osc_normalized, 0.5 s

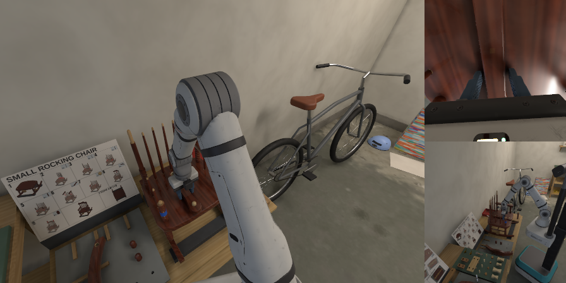R 507 146 214, 1 0 -100, 40 -92 0, 47. Base. Camera 8 133 907, 75 -16 -64, -20 -98 0

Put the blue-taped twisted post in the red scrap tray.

[-0.004, 0.001, 0.141, 0.002, 0.016, 0.000, 0.24, 0.000, 0.000, 0.000]
